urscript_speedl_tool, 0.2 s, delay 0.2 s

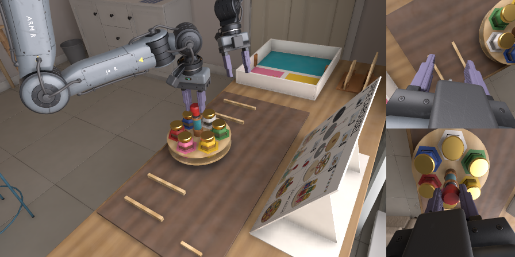R -42 464 698, 0 100 0, 94 0 -35, 32. L 111 450 871, 12 91 -41, -96 0 -29, 56. Base. Camera 1402, -6 62 79, 99 10 0

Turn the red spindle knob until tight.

speedl(in_tool([0.003, -0.001, 0.000, -0.01, 0.01, 2.20]), a=5) # right
rq_move(203) # right
speedl(in_tool([0.000, 0.000, 0.000, 0.00, 0.00, 0.00]), a=5) # left
rq_move(103) # left
set_base([0.000, 0.000, 0.00])
